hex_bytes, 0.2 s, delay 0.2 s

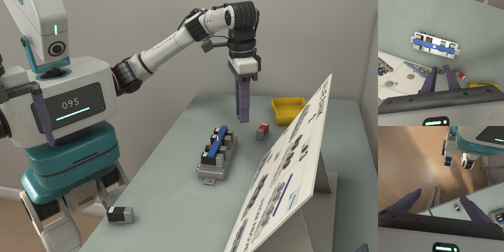R -396 339 585, 0 100 0, 77 0 64, 128. L 108 405 794, 0 100 -1, -9 1 100, 28. Base. Camera 532, -4 47 88, 100 9 0

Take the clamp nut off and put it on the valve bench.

8008008008008008000007A783C9CC8067FA982FFE800800800
